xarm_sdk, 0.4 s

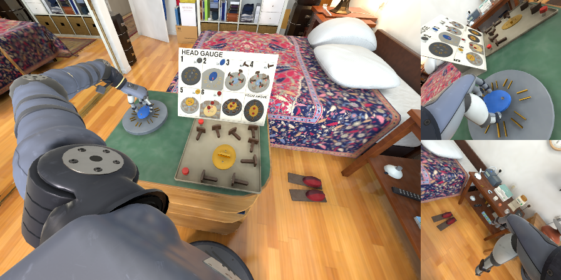R 539 -211 294, -1 0 -100, 80 -60 0, 96, tips 15 -12 123, 21 106 124, 4 106 125, -13 107 122, -28 104 102. L 372 680 47, 0 0 -100, -68 73 0, 32, tips 15 -14 124, 15 -77 125, 6 -45 62, -10 -42 56, -22 -42 51. Base. Camera 109 49 554, 49 41 -77, 64 -77 0
right.set_servo_cartesian([539.5, -211.4, 293.9, -179.8, 0.2, 52.9])
right.set_gripper_position(850)
right.move_thumb(14.9, -12.0, 123.1)
right.move_index(21.1, 105.7, 124.2)
right.move_middle(3.9, 106.3, 125.3)
right.move_ring(-12.5, 106.7, 121.6)
right.move_little(-28.2, 104.4, 102.2)
left.set_servo_cartesian([371.8, 679.9, 47.1, 179.9, -0.2, -137.1])
left.set_gripper_position(287)
left.move_thumb(15.1, -13.6, 124.4)
left.move_index(15.1, -77.3, 125.3)
left.move_middle(6.3, -44.8, 62.3)
left.move_ring(-10.0, -42.3, 56.2)
left.move_little(-21.7, -41.6, 51.2)
base.move(0.0, 0.0, 0.0)

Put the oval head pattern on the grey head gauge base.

right.set_servo_cartesian([539.4, -211.5, 293.9, -179.8, 0.2, 52.9])
left.set_servo_cartesian([371.9, 679.9, 37.3, 179.9, -0.2, -137.6])
left.set_gripper_position(155)
left.move_thumb(15.3, -28.1, 123.0)
left.move_index(16.1, -63.2, 123.2)
left.move_ring(-10.5, -41.8, 56.6)
left.move_little(-21.1, -40.8, 51.9)
